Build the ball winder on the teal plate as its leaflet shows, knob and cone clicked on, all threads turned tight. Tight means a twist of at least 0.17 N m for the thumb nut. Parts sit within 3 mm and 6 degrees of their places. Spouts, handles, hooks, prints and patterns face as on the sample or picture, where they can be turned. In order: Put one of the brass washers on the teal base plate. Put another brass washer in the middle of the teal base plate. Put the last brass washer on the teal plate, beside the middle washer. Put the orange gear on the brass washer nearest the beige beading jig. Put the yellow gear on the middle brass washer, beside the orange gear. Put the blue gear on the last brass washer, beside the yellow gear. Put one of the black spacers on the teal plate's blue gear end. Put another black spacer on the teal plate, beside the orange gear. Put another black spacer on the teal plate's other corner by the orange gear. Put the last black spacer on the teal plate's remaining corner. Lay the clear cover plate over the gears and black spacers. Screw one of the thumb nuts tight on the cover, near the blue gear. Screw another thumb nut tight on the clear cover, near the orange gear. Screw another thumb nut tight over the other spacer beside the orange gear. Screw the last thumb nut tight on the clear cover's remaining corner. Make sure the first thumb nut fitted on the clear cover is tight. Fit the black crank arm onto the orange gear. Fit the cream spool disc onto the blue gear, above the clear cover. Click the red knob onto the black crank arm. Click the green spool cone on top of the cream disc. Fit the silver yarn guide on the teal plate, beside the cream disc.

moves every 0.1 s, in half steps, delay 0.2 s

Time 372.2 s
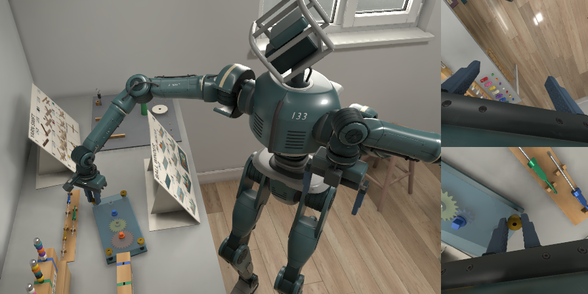C538 R386778517500600501411499546023e432683560 L566675421500600501585500447110e637644428

R500502500500616500500
R500502500500616500500
R502502500498616500500
R502502500498616500500e501506508
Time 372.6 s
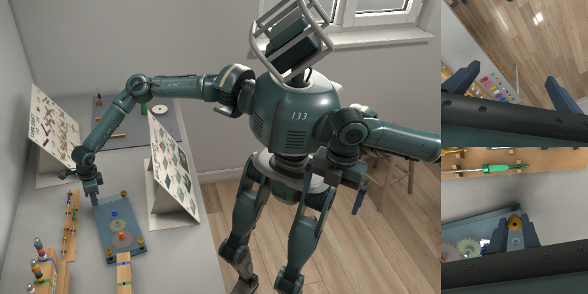C538 R386778517499600501475499597023e432683560 L566675421500600501585500447110e637644429

R502502500498616500500
R502502500498616498500
R502502500498614498500
R502502500498616500500
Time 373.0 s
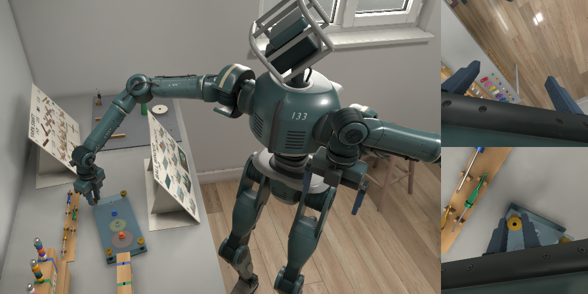C538 R386778517499600501554500584023e432684561 L566675421500600501585500447110e637644429

R502502500498616500500
R502502500498608500510
R502502500500570500507
R500500500500528500500
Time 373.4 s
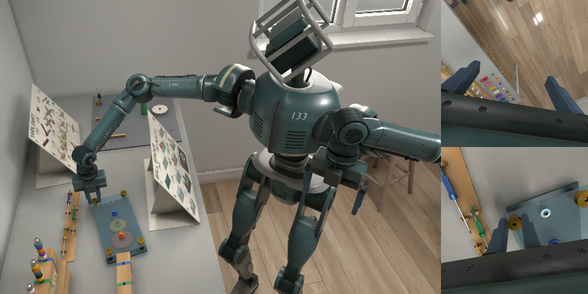C538 R386778517499600501599501517024e432683561 L566675421500600501585500447110e637644429

hold
R500500500498492500500
R500500498500454500500
R500500500500412500500
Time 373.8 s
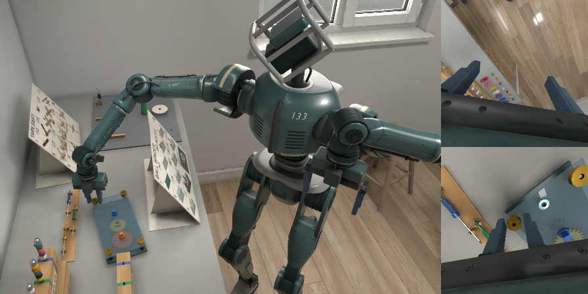C538 R386778517499600501600501496030e432683561 L566675421500600501585500447110e637644429

R500500500500388500500
R498500500500384500500
R498500498502384500500
R500500500502384500500
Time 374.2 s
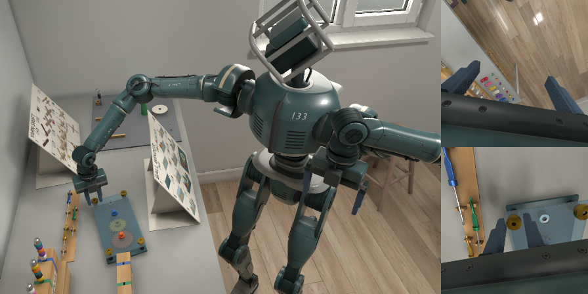C538 R387778517500600501583500555030e432684562 L566675421500600501585500447110e637644429

R500500500500384500500
R500500502500384500500
R500500500500384502500
R500500498500384502500
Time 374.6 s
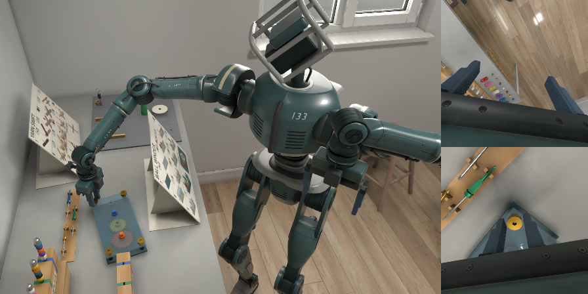C538 R386778517500600501516499599030e432686562 L566675421500600501585500447110e637644429

R500500498500384500500e500498498
R500502500502384500500
R500500500500384500500
R500500500500384500500
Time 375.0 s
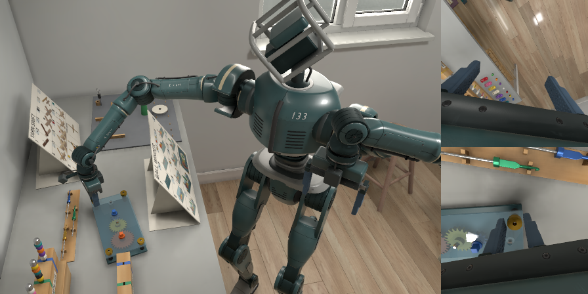C538 R386778517499600501437499578030e432686563 L566675421500600501585500447110e637644429

R500500502500384500500
R500500500500384500500
R500500500502386500500
R500500500502386500500e499498496
